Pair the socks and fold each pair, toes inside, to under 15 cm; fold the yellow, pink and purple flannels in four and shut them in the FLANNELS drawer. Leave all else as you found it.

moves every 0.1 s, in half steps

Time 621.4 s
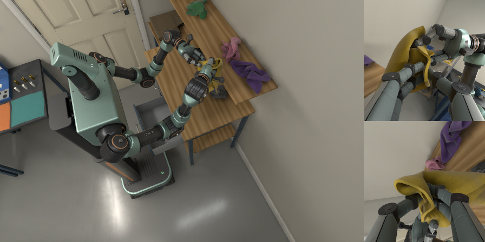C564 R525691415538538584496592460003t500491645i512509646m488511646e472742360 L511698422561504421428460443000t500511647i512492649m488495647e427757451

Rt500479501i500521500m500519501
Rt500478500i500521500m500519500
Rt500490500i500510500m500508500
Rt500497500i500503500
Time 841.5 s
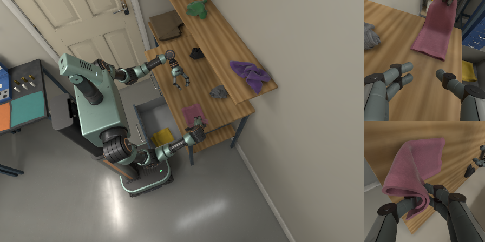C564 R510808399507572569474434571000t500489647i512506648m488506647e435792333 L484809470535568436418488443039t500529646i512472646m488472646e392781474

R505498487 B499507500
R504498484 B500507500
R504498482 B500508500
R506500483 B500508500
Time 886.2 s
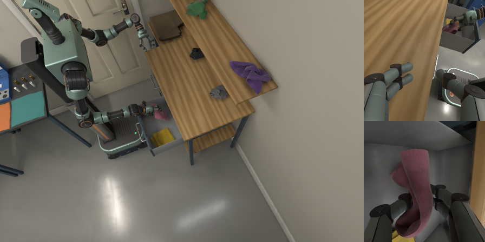C564 R433856448562570534566429525011t500481646i512508647m488508648e326790400 L415809566535568436419488443039t500529646i512472646m488472646e323781570

R483504489498500506500
R482504491498500506500
R484504492497500507500
R484502492497500507500
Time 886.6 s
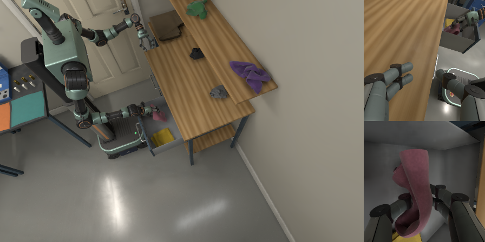C564 R429857446559574533570433526011t500480646i512508647m488508648e324789399 L415809566535568436419488443039t500529646i512472646m488472646e323781570

R488504493497500507500
R488508493496500509500
R489510494496500509500
R491508496496500509500
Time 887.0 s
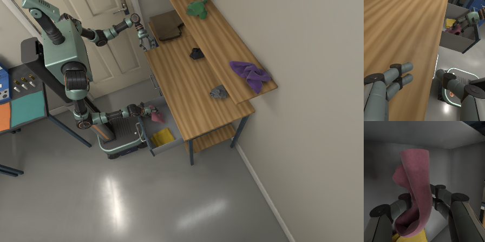C564 R427859444554578531573438528011t500480646i512508647m488508648e324789398 L415809566535568436419488443039t500529646i512472646m488472646e323781570

R491508496496500509500
R491508495498500510500
R491508495496500509500
R491508495497500507500
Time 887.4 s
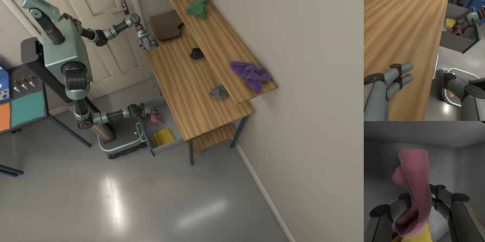C564 R425861444549582529577444529011t500480646i512508646m488507647e326790398 L415809566535568436419488443039t500529646i512472646m488472646e323781570

R493504497498500506500
hold
hold
hold
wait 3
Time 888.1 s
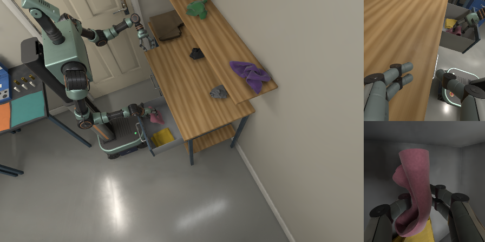C564 R424862443547584529579446530011t500480646i512508646m488507647e326790399 L415809566535568436419488443039t500529646i512472646m488472646e323781570

R497504497499500504500
R494508493496500509500
R492510493495500513500
R492510493495500513500
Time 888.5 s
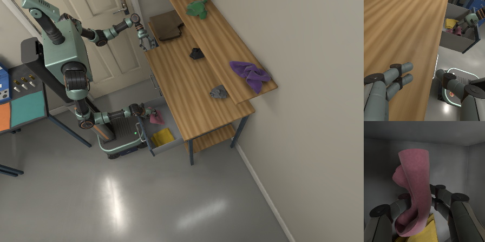C564 R423864442541587526582452531011t500480646i512508646m488507647e327790399 L415809566535568436419488443039t500529646i512472646m488472646e323781570

R492510493496500511500
R492510493496500511500
R495510492496500511500
R496508492496500509500
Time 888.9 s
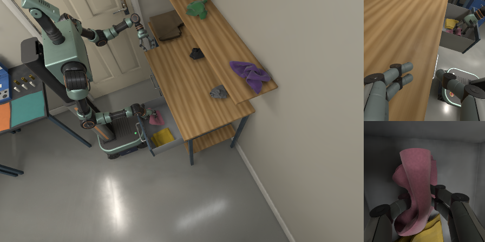C564 R422866441534591524585459532011t500479646i512507646m488507647e330791399 L415809566535568436419488443039t500529646i512472646m488472646e323781570

R496506492497500507500
R495506492497502507500
R495506492497502507500
R495506492496500509500
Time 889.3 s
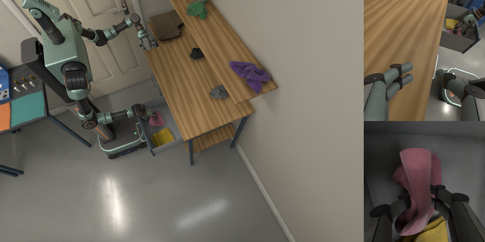C564 R420868439529593522588465532011t500479646i512507646m488507647e332791399 L415809566535568436419488443039t500529646i512472646m488472646e323781570

R496504492498500510500
R496504492499500508500
R497506490497500507500
R497506490497500507500
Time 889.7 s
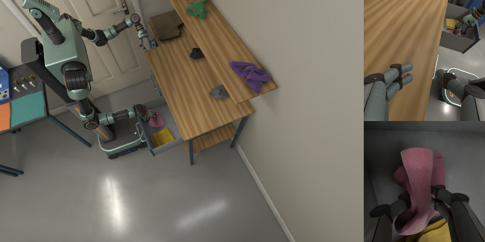C564 R420870438524595520590471533011t500479646i512507646m488507647e334792398 L415809566535568436419488443039t500529646i512472646m488472646e323781570

R497506490498500506500
R497506490498500506500
R497506490498500506500
R498506493498500506500
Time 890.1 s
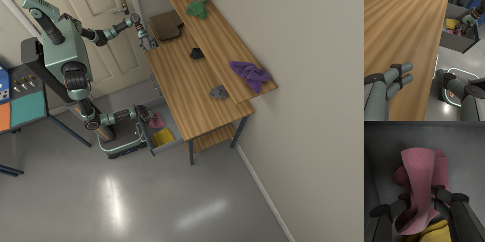C564 R420871436520596519591475533011t500479646i512507646m488506647e336792398 L415809566535568436419488443039t500529646i512472646m488472646e323781570

R498504495
hold
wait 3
R500498500t500511496i500496498m500494497
R504496501t500506498i500503500m500502499
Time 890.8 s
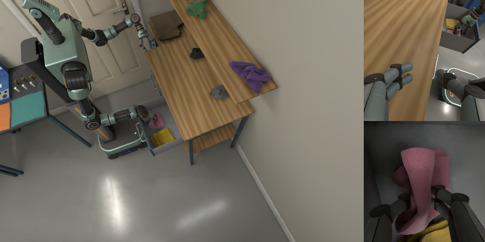C564 R420872435519596518591476534011t500479646i512507646m488506647e337792398 L415809566535568436419488443039t500529646i512472646m488472646e323781570

R506496500t500500499i500512501m500512500
R505496498t500498499i500513501m500514500
R506494496i500512500m500513500
R508490496m500509500
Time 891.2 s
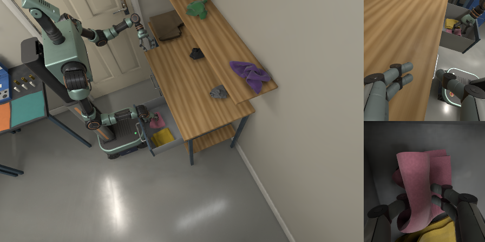C564 R421871435519596518591476534026t500477646i512520647m488520647e338792398 L415809566535568436419488443039t500529646i512472646m488472646e323781570

R505486498t500499500i500502500m500503500
R501482498499500502500
R497480497t500501500m500498500
R497480497499500502500t500501500
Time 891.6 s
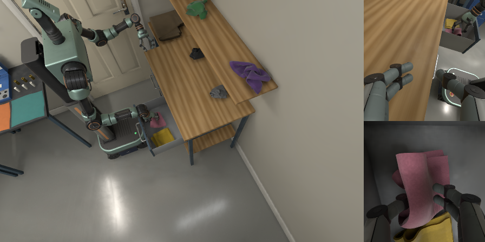C564 R422868435518597518591477534029t500477646i512522647m488523647e339792397 L415809566535568436419488443039t500529646i512472646m488472646e323781570

R494482498499500502500
R496482499499500502500
R496480499
R494478498
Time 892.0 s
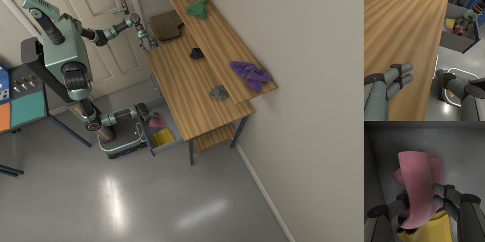C564 R421864435517597517591478534028t500477646i512522647m488522647e339791395 L415809566535568436419488443039t500529646i512472646m488472646e323781570

R494480498499500502500
R494480498
R496480499
R494480498
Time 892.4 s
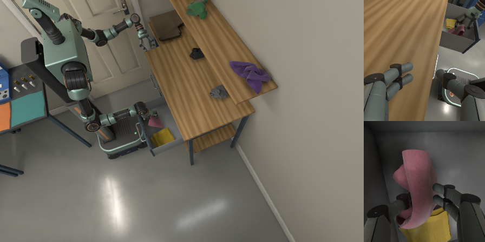C564 R420860434516597517592479534028t500477646i512522647m488522647e338791394 L415809566535568436419488443039t500529646i512472646m488472646e323781570

R499470497
R501462498
R502458501
R502456501
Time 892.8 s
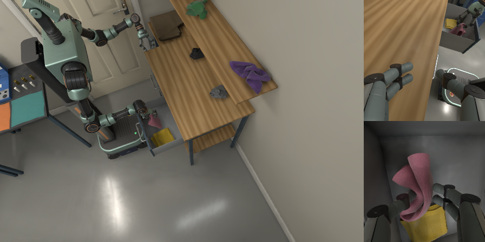C564 R420853434516597517592479534028t500477646i512522647m488522647e338790392 L415809566535568436419488443039t500529646i512472646m488472646e323781570

R508450496
R514444490
R517440489
R517440489
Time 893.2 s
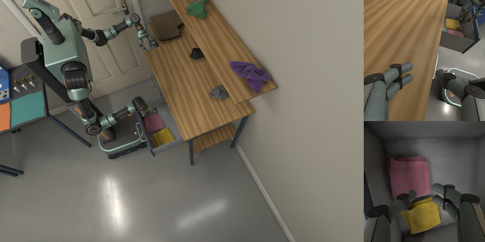C564 R423842433516597517592479534028t500477646i512522647m488522647e343788386 L415809566535568436419488443039t500529646i512472646m488472646e323781570

R517442489
R517444489
R509464493
hold
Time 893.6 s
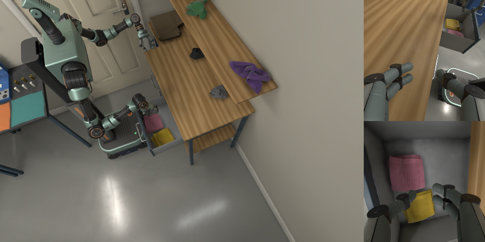C564 R426831431516597517592479534028t500477646i512522647m488522647e350785380 L415809566535568436419488443039t500529646i512472646m488472646e323781570

hold
hold
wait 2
R500500500
hold
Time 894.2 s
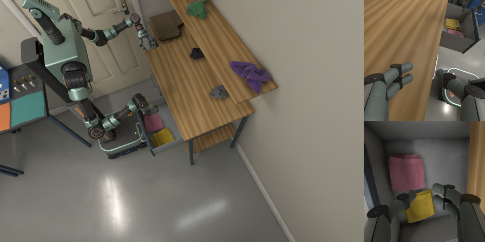C564 R426831431516597517592479534028t500477646i512522647m488522647e350785380 L415809566535568436419488443039t500529646i512472646m488472646e323781570

hold
hold
R498496499 L498496499
R498488499e501492503 L498488499e502490501
R498478499e500480504 L498476499e503478499
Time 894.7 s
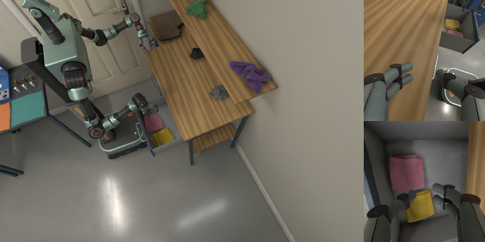C564 R426830431516597517592479534028t500477646i512522647m488522647e350785380 L415807566535568436419488443039t500529646i512472646m488472646e323780570

R498466499e500466504 L498464499e503464499
R498456499e501460503 L498456499e502458501
R498448499e504456500 L498448499e502456501
R498446499e507456498 L498446499e501456503
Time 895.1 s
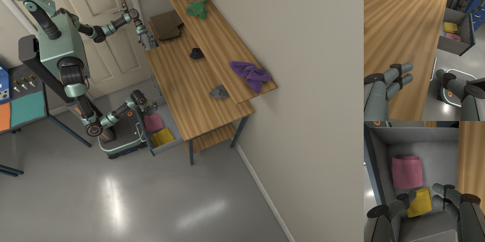C564 R426820431516597517592479534028t500477646i512522647m488522647e350777380 L415798566535568436419488443039t500529646i512472646m488472646e323772570

R498450499e504458500 L498450499e502456501
R498456499e504458501 L498454499e502456501
R498458499e501460503 L498456499e503458499
R498460499e501460503 L498458499e503458499
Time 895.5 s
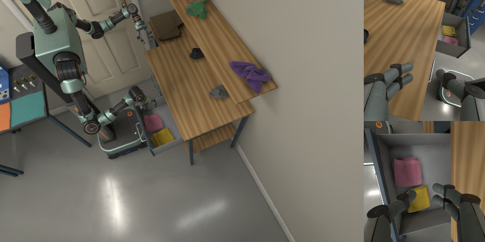C564 R426811432516597517592479534028t500477646i512522647m488522647e351768379 L415788566535568436419488443039t500529646i512472646m488472646e323763571

R498458499e501460503 L498458499e501458498
R498456499e502458501 L498456499e500458500
R498456499e502458501 L498456499e501458498
R498458499e501460503 L496458499e503458499
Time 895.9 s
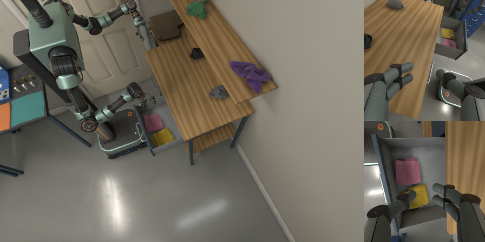C564 R426802432516597517592479534028t500477646i512522647m488522647e351759379 L415779566535568436419488443039t500529646i512472646m488472646e323754571

R498456499e501458503 L498456499e503458499
R498456499e501458503 L498456499e503458499
R498460499e501460503 L498458499e503458499
R498458499e501458503 L498458499e501458498
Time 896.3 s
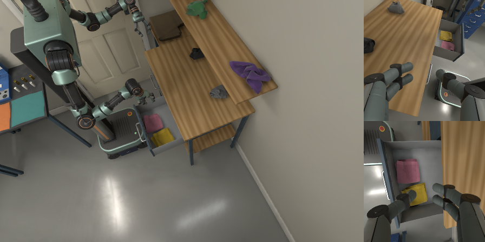C564 R426793432516597517592479534028t500477646i512522647m488522647e350750379 L415771566535568436419488443039t500529646i512472646m488472646e323745571

R496456499e502458501 L498456499e503458499
R496456499e502458501 L496456499e503458499
R499460497e501460503 L496458499e501458498
R499464497e500460506 L498464499e501458496
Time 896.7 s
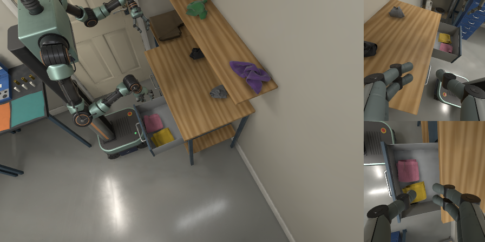C564 R426785431516597517592479534028t500477646i512522647m488522647e350741379 L415762566535568436419488443039t500529646i512472646m488472646e323736571

R498474499e497468507 L498474499e501464496
R498486499e497482507 L498486499e501480496
hold
hold
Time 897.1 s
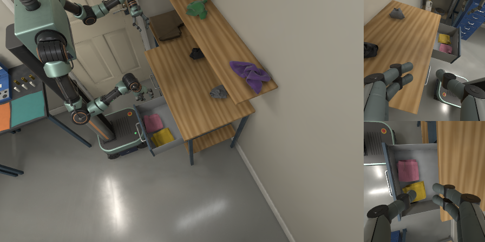C564 R426782431516597517592479534028t500477646i512522647m488522647e350736380 L415760566535568436419488443039t500529646i512472646m488472646e323732570

R498496499
hold
Rt500499500m500501500 Lt500499500
R509484505505506498500t500495500i500504500m500505500 L498490495500500494500t500497499i500501500m500501500
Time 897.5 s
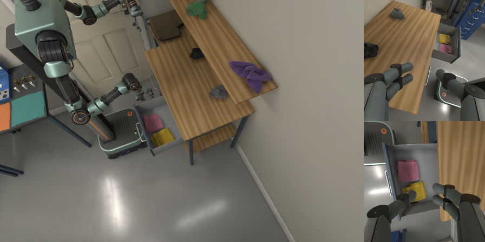C564 R426782431516597517592479534028t500477646i512522647m488522647e350736380 L415760566535568436419489443039t500528645i512472646m488472646e323732570

R525462514511516493500 L497482490499500487500t500494498i500504499m500504499
R536446518515524489500 L497478486496502482500t500498500i500501500m500501500
R537442520517528489500 L499478487497502480500t500495499i500504499m500504499
R539442521517528489500 L499476485498502478500t500503501i500499501m500499501
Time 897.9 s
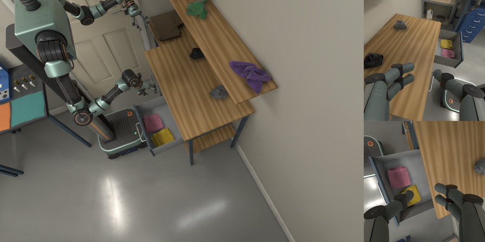C564 R434771436526593524594470514037t500472646i512526647m488526647e354735378 L415756564543562434417499444031t500524644i512475646m488475646e319732571

R541442522518526487500 L497476484498502478500t500503501
R539444521516526487500 L497478486498502478500
R539442521518528487500 L499476487498502478500
R539442521518528487500 L499476487497502480500
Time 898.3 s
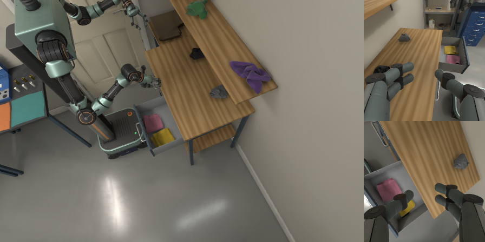C564 R444759440540587528592461491037t500472646i512526647m488527647e359735379 L416751561552553433417511445036t500527645i512474647m488474647e313733571

R539444521516526487500 L499478487497502480500
R539446521516526487500 L497478484498502478500
R539444521518526487500 L499478485496500477500
R536444524519524494500 L499478487496500482500
